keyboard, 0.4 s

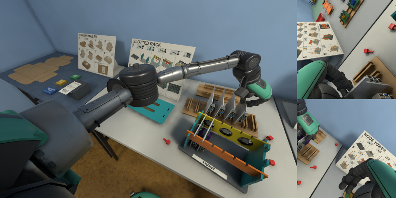R 464 161 33, 0 100 0, 45 0 89, 12, tips 15 34 125, 24 60 126, 6 61 125, -10 40 66, -21 39 60. L 388 368 336, 10 95 31, -89 -5 45, 0, tips 15 -40 124, 24 -53 126, 7 -53 125, -10 -40 64, -21 -39 57. Base. Head 28 37. Camera 1290, -4 69 72, 100 6 0

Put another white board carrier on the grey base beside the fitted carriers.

L> r7 ring 0 0 -5 little 0 0 -2
